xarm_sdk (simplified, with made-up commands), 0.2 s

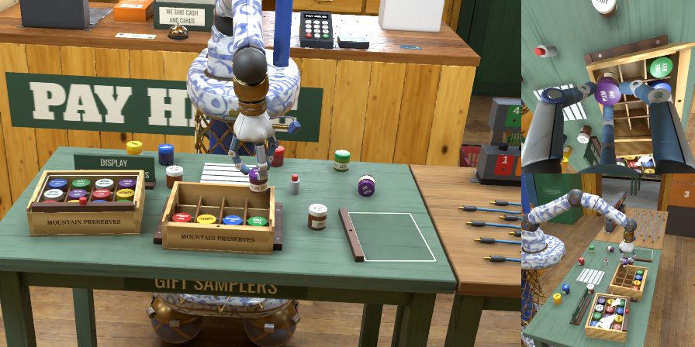R 626 98 131, -10 10 -99, 72 -68 -14, 37, tips 0 -28 146, 24 13 146, -21 13 145. Base. Camera 1962 109 760, -90 0 -43, -2 100 4
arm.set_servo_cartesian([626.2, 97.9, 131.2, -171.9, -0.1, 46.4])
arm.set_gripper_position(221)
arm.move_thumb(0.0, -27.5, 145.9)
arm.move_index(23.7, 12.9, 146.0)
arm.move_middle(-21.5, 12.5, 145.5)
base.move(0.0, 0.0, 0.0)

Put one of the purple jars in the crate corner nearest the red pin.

arm.set_servo_cartesian([626.8, 97.3, 111.7, -171.8, -0.3, 47.4])
arm.set_gripper_position(132)
arm.move_thumb(0.0, -17.2, 141.9)
arm.move_index(11.4, 2.3, 139.9)
arm.move_middle(-10.9, 6.6, 141.3)
base.move(0.0, -0.1, 0.0)
